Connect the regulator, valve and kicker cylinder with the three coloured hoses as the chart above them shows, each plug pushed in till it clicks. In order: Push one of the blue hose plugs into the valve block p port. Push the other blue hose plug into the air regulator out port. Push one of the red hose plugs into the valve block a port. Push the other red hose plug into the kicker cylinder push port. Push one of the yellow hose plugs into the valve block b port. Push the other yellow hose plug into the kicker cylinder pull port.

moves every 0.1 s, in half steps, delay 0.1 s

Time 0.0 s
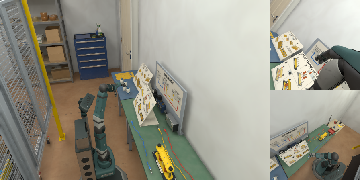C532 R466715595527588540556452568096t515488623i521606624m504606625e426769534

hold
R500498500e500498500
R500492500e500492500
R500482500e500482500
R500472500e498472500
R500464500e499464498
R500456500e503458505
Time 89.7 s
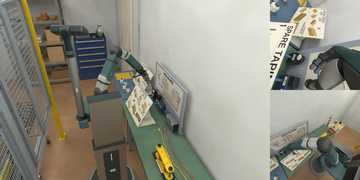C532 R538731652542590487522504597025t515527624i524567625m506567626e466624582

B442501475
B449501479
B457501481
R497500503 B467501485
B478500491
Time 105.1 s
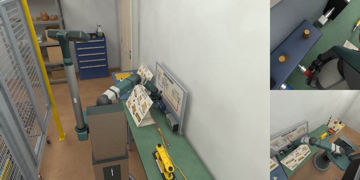C532 R552796646491577563520563425012t515531624i524562625m506555626e501681584

R500500502t500502500m500498499
Rt502518495i499492498m499491495
Rt504534485i497484494m498484490
Rt506543476i497480491m498478486
R502500500i497482492
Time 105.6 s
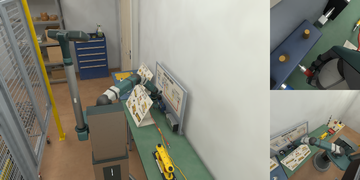C532 R551796646491577563520563425006t515535624i523558624m508553625e501681584

R506500499t506541477
R512500501m497477486
R516500502t506541477i496481492
R518500502
R520498503
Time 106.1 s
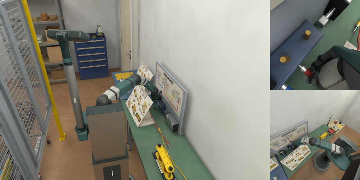C532 R552796646490577563520563425006t514535624i521557624m506553626e501682584

R521498505t507542476i499481491m497476486
R523498508
R525498508
R521500507
R519500507
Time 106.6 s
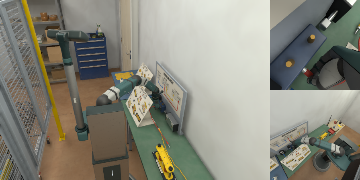C532 R555796647490577562521563425005t513534624i517557624m506553626e502684584

R519500505
R521502505
R525500506
R527500507
hold
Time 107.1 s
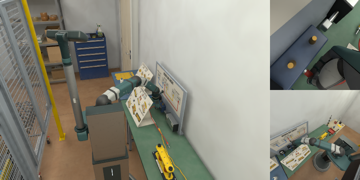C532 R555796647490578562521563425006t513534624i517556624m506553626e502686584

R522500510
R511498507
R501498502
R498500501
R496500501
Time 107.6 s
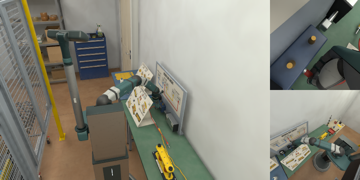C532 R555796647491577563520563425005t513534624i517556624m506552626e502683584

R496500501
R496500501
R496500501
hold
R496500501
hold
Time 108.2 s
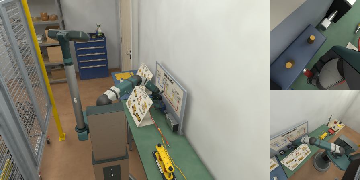C532 R555796647491577563520563425005t513534624i518556624m506552626e502683584

R498500500500500500500 B500500500
hold
hold
hold
R500500500500500500500
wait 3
Rt508543477
Rt507539481i503484493m498481488
R498500501t504521493i504495498m500495495
Rt502498499i503505500m500510499
R499500504t501492500i501510501m500514499
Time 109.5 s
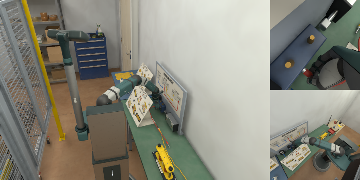C532 R554796647491577563521563425006t514535624i523558624m507554626e502683584

Rt502490500i502510501m499513499
Rt501491501m500508500
Rt500497500i501502500m500502500
hold
Rt500501500
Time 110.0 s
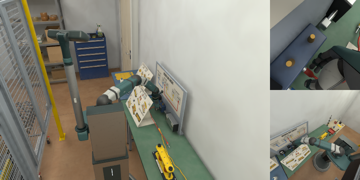C532 R555796647491577563520563425027t515526624i524567625m507567625e502683584

hold
R499494494
R499488487
R498478485
R498472483500498500500
R498466473500492498500
R498462458500484498500
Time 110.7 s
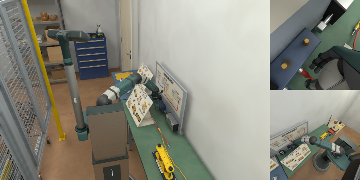C532 R554791644491577563521563426026t515526624i524567625m507567625e502675582

R501458438501476496500
R505460423502468492500
R509464412500464490500
R515472405501464488500
R520478402499466485500
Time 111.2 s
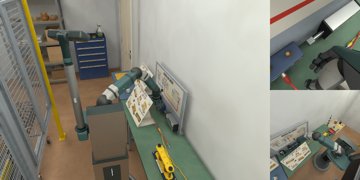C532 R555781625480577560544562435026t515526624i524567625m507567625e503658570

R525480399499466485500
R527484398498468483500
R530488396497468479500
R530490396497470479500
R529492398496472476500
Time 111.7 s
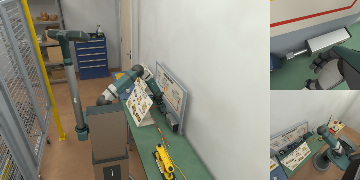C532 R562777599476582553570552452026t515526624i524567625m507567625e506648556

R528494402494472476500
R528496404492474475500
R525500407490476473500
R520502412488476472500
R516500417486476474500
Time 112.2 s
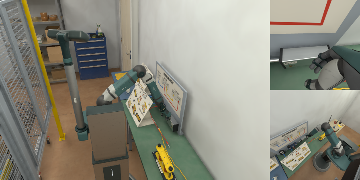C532 R569777574485590542590530468026t515526624i524567625m507567625e509645543

R513502421484478473500
R508504424484480473500
R506506427482482473500
R502504433482482473500
R499506436480484472500
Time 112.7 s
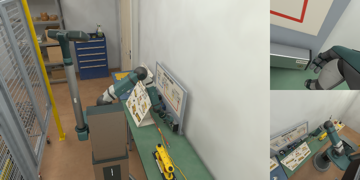C532 R572777554501596527599504483026t515526624i524567625m507567625e511645535

R496508441480484472500
R491508444478484474500
R488510448476486473500
R486510449476486473500
R482508454477488476500
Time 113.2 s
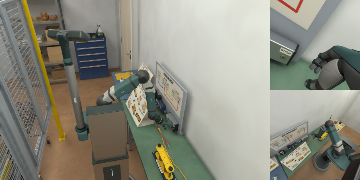C532 R571779539522597509597477499026t515526624i524567625m507567625e515649529

R480508462479490478500
R480508470482492481500
R483508477485494484500
R486506482488496489500
R491504487492498492500
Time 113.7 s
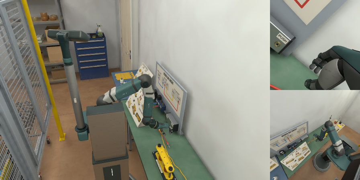C532 R567781530539592495592462512026t515526624i524567625m507567625e518655525

R493502494495498495500
hold
hold
R502502499500500502500
R504510499501500506500
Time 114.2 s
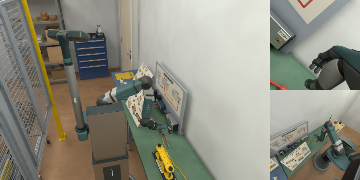C532 R566781529542591493590460514026t515526624i524567625m507567625e519656525

R506520499501500513500
R510534500499500520500
R514546501500500527500
R516554502501500531500
R516560502500500533500
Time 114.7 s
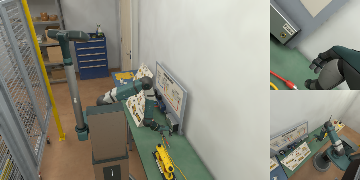C532 R568790529526596492596475514026t515526624i524567625m507567625e520659525

R515562499499500531500
R512562501500500525500
R508554500500500516500
R504542501500500508500
R502526500
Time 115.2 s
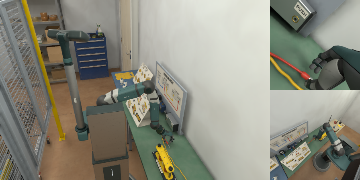C532 R570806529505600492599497514026t515526624i524567625m507567625e524668525

R500514500
R500506500500500500500
Rt500501500
hold
hold
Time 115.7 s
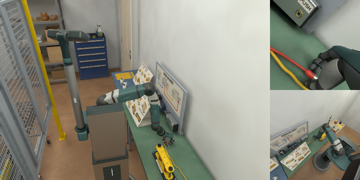C532 R571808529504600492599497514026t515527624i524567625m507567625e525669525

Rt500504500i500496500m500496500
hold
Rt500504500i500496500m500496500
Rt500505500i500496500m500496500
Ri500496500m500496500
Rt500506500i500496501m500496501
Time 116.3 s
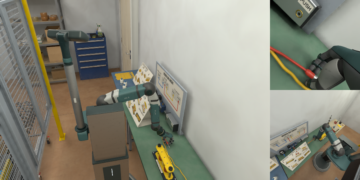C532 R570808529504600492599498514019t515528625i524562625m507562625e525669525

Rt500507499i499496500m500496500
Rt500508499i499495500m500495500
Rt500508499i500494500m500494500
Rt500508499i500495500m500495500
Rt501508498i500498499m500498499
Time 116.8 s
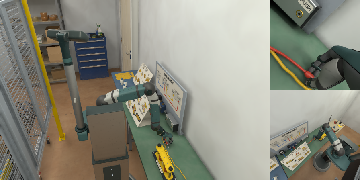C532 R570808529503600492599498514012t515529625i524556626m507556626e525669525

Rt502518495i498495497m499495497
Rt503526491i498491496m499492495
Rt503528490i498490496m499491495
R502500500t503528490i498489496m499490495
R502492500
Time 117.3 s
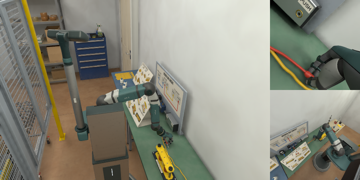C532 R570808529503600492599498514009t515531625i524555625m506555625e525669525

R503478505498496501500
R500462510493490504500i497488495
R500456516488482505500
R501462523485476509500
R500470527485472511500
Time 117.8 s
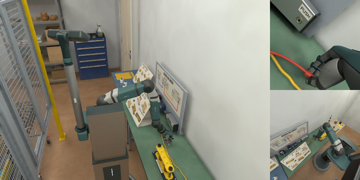C532 R570800531502599487597501523008t515532625i524555626m506555625e521661527

R499474529483470512500
R499480529483468512500
R501484529485468511500
R499488529485470511500
R499488531485468511500
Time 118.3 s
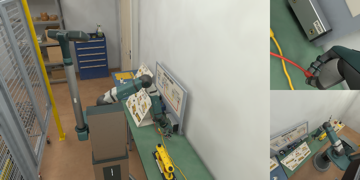C532 R570795538498596472586516548008t515532625i524555626m506555625e518656532

R497490530485468511500
R497492530487468511500
R499492529487468511500
R499492529487468511500
R499494529487466509500
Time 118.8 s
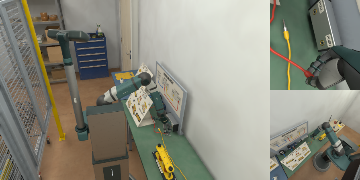C532 R570792544499591459567531567008t515532625i524555626m506555625e517655537

R497496528487466509500
R497496528489468510500
R497496528489468510500
R497496528489466510500
R497496528489466510500
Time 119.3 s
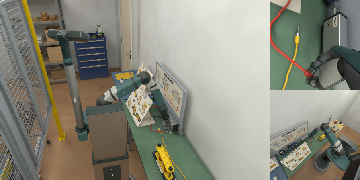C532 R570791551505586450541544580008t515532625i524555626m506555625e516655542

R497498528489466510500
R497500528491466510500
R498500526491466512500
R498500526491466510500
R498504526491468510500
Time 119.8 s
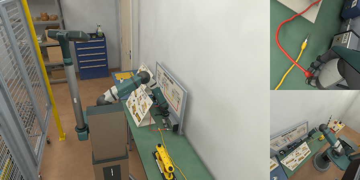C532 R569790558514582445511554583008t515532625i524555626m506555625e516658547

R498506524493468511500t503526490i497487494
R501508521494472509500
R502512517496478507500
R501516513497484505500
R502518511499490504500
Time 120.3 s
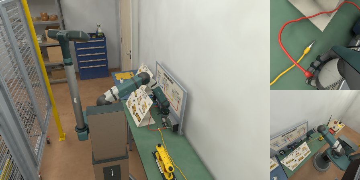C532 R570793563522580444486559580008t515532625i525555625m506555625e517663551

R501516506500494502500
hold
hold
hold
R501500502500500498500
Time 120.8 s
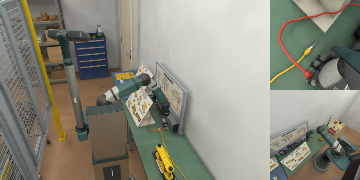C532 R570795564523580445483559579008t515532625i525555625m506555625e517665552

R505500505501500496500
R509500506
R509500504500500498500
R510500502
R510500502
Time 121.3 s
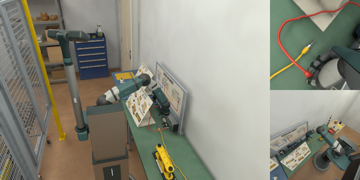C532 R572795565525580445484559579008t515532625i525555625m506555625e518665552

R510500502
R510500502
hold
hold
hold
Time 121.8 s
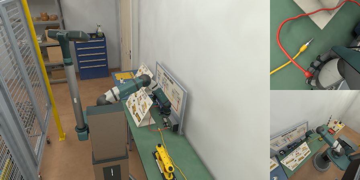C532 R574795566525580445484559579008t515532625i525555625m506555625e518667552

R506498501t505535484i495482492m499485492
R510498502t505537482i495481491m499484491
R512500503i493481491
R512500503t505537482
R514498503i499481492m501482490
R514498503i496480491
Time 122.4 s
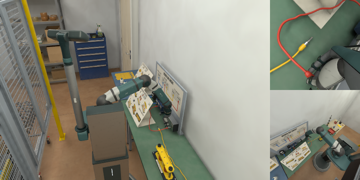C532 R575795566524580445483559579007t515533625i524555625m503555625e519668553

R514500503
R514500501t503536483i495479490m499484492
Ri499481491m498485492
Rm499484491
Ri495480490m503482489
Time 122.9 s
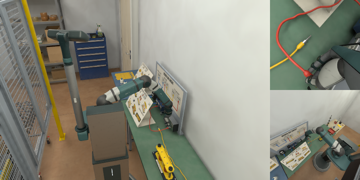C532 R577795567525580445483559579007t517533625i525555626m502555625e519669553

Rt501536483m500484491
Rm497487493
R500500500
hold
Ri496481491m499486493
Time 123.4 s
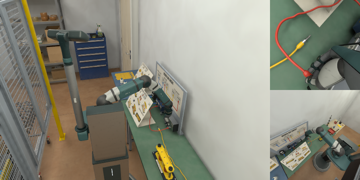C532 R577795567525580445484559579007t517533625i523555625m506554624e519669553

Rm500485492
R500500500
hold
Rt501536482m504482489
hold
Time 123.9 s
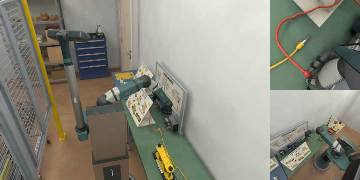C532 R577795567525580445484559579007t516533625i524555625m501554624e519669553

Rt500533485i495482491
R500500498t499516495i498492497m501492496
R500500498t500499500i499501500m497500500
R494500492500498502500t500498499i498503500m496503500
R485502486497494505500t500496499i500505500m497505500
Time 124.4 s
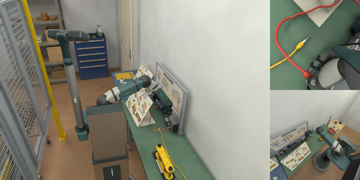C532 R577795567525580445483559579011t516531625i525556626m502556625e519668552

R481504485t500495499i500509499m499509500
R484504488499498504500t499497500i499509499m503509500
R491500496t499500500i498505500m505508500
R494500499m504502501
Rt499502501m503498501
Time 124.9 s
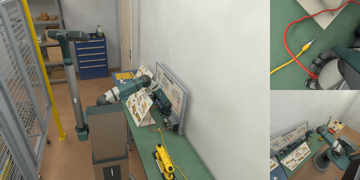C532 R574796564524580445480560578024t516528624i524565625m505567625e519667552

R500500500t500503500i500499500m502499500
Rt500505500i500496500m501495500
Rt500506500m500495500
Ri500496500m500495500
Rt500504500i500496500m500494500
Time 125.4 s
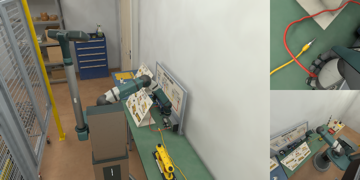C532 R574796565524580445480560578013t515533625i524561625m506561626e519667552

Rt500501499i500496500m500499499
Ri500496500m500500499
Ri500495500
Rt499500500i500495500
Rt500499500i500495500
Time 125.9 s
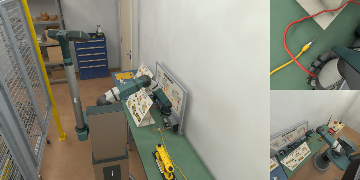C532 R574796565524580445480560578011t515533624i524556626m507561625e519668552

Rt501509497i499495498m499495498
Rt502522492i497490495m499489496
Rt504532486i496485492m499485493
Rt503530487
hold
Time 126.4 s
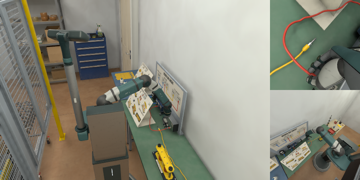C532 R573796565524580445480560578006t516536623i524555625m506559624e519667552

R504500501i497485494
R508500502
R513500505t503532485i496483493m499484493
R515502506t504536481i495480491m498482491
R519500507t504540477i494478489m498480489
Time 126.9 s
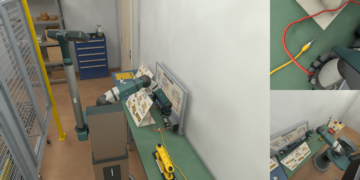C532 R574796565523580445479560577006t517537624i523556626m505559625e519669552

R523498506i495477488m500479489
R528496505
R528498505
R528498505
R530500505
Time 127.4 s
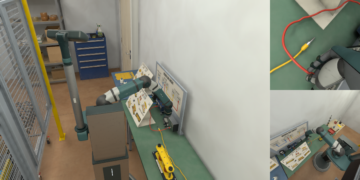C532 R575795565523580444479560577005t519537623i525556626m505559625e519670552

R532502506
R523502506
R525502506
R525500508
R525500506
